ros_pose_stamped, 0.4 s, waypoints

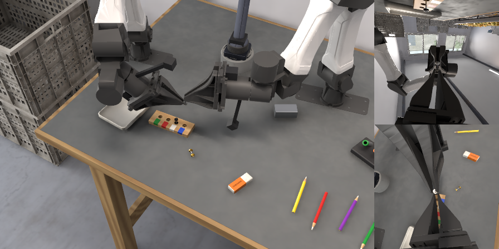R 326 -56 127, -21 63 -75, 96 26 -6, 6. L 319 -33 137, 23 -97 3, 96 23 14, 9. Camera 1032 262 902, -61 -26 -75, -36 93 -3
right_pose: {position: {x: 0.3257, y: -0.0563, z: 0.1268}, orientation: {x: -0.577, y: -0.736, z: -0.194, w: 0.297}}
right_gripper: {position: 0.0060}
left_pose: {position: {x: 0.3193, y: -0.0332, z: 0.1366}, orientation: {x: 0.470, y: 0.514, z: -0.404, w: 0.592}}
left_gripper: {position: 0.0089}

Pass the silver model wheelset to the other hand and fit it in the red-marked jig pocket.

right_pose: {position: {x: 0.3249, y: -0.0518, z: 0.1277}, orientation: {x: -0.569, y: -0.740, z: -0.200, w: 0.297}}
left_pose: {position: {x: 0.3192, y: -0.0333, z: 0.1367}, orientation: {x: 0.471, y: 0.514, z: -0.403, w: 0.593}}
left_gripper: {position: 0.0051}
